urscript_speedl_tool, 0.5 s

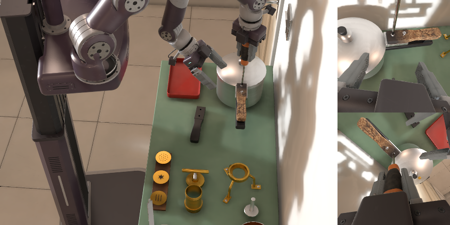R 218 1240 1298, -1 100 0, -76 0 64, 30. L 132 1357 1321, 68 67 -29, -39 1 -92, 94. Base. Camera 1534, -2 76 65, 100 2 0

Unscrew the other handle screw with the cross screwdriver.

speedl(in_tool([0.001, 0.005, 0.001, 0.00, -0.01, -2.08]), a=5) # right
rq_move(199) # right
speedl(in_tool([0.000, 0.000, 0.000, 0.00, 0.00, 0.00]), a=5) # left
rq_move(0) # left
set_base([0.000, 0.000, 0.000])
